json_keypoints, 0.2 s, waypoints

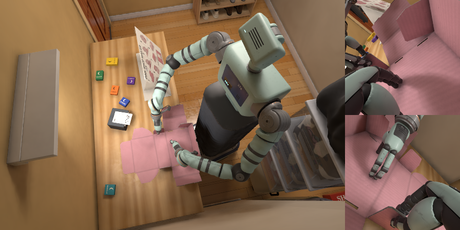R 465 -68 58, 1 0 -100, 44 90 0, 0, tips 13 32 104, 18 40 105, 7 43 105. L 413 76 13, 1 -3 -100, -10 99 -3, 81, tips 13 9 103, 17 -89 104, 3 -90 105. Base. Camera 539 344 1300, -14 -35 -93, -90 43 -2
{"right": {"points": [464.6, -68.2, 178.2, 461.0, -77.4, 58.1, 469.8, -59.4, 58.2], "thumb": [12.7, 31.5, 103.9], "index": [18.2, 39.9, 104.7], "middle": [7.3, 42.8, 104.8]}, "left": {"points": [412.2, 79.2, 133.0, 408.1, 125.6, 11.5, 418.6, 25.6, 14.6], "thumb": [13.1, 9.5, 102.8], "index": [17.4, -88.7, 104.0], "middle": [3.5, -89.5, 105.5]}, "base": [0.0, 0.0, 0.000]}

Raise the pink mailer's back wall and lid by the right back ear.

{"right": {"points": [465.8, -70.5, 177.8, 461.9, -79.7, 57.8, 470.7, -61.8, 57.8], "thumb": [18.0, 61.5, 88.1], "index": [14.9, 21.0, 94.1], "middle": [4.1, 31.5, 98.3]}, "left": {"points": [412.9, 76.1, 121.0, 406.9, 125.7, 0.8, 417.9, 25.7, 1.1], "thumb": [13.2, 5.6, 103.6], "index": [17.6, -89.1, 104.5], "middle": [1.5, -90.6, 106.9]}, "base": [-0.2, 0.0, 0.000]}
